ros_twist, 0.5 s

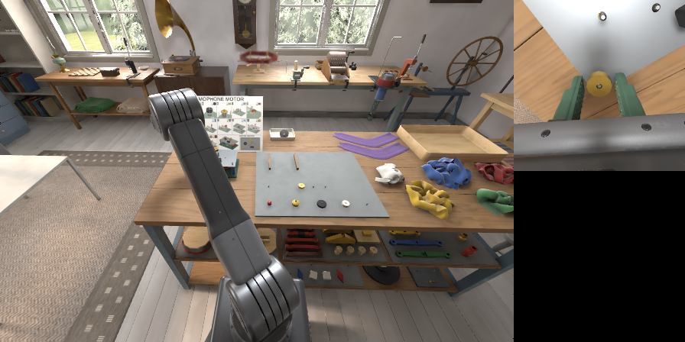R 641 349 90, 0 0 -100, -45 -89 0, 35. Base. Head 3 41. Camera -84 6 679, 75 3 -66, 5 -100 0

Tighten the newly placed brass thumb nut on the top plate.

twist: {linear: {x: 0.001, y: -0.001, z: 0.001}, angular: {x: 0.00, y: 0.00, z: 2.13}}
gripper: {position: 0.035}
cmd_vel: {linear: {x: 0.000, y: 0.000}, angular: {z: 0.000}}
head: {pan: 0.00, tilt: 0.00}
